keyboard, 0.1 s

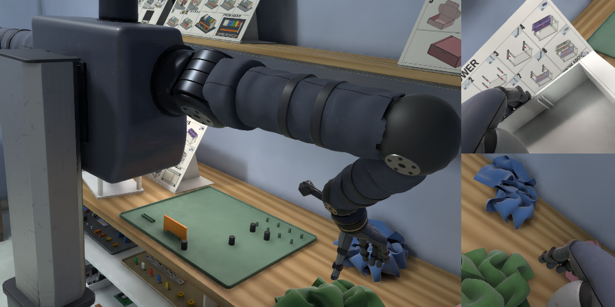R 302 501 806, 0 100 0, 78 0 62, 96, tips 15 -12 123, 21 106 124, 4 106 125, -13 107 122, -28 104 102. L -411 421 1513, 0 100 0, -86 0 -52, 96, tips 16 12 122, 21 -112 120, 4 -110 125, -13 -110 120, -28 -105 102. Base. Camera 653, 2 31 95, 100 -8 0

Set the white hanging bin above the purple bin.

L> f6 s1 x3
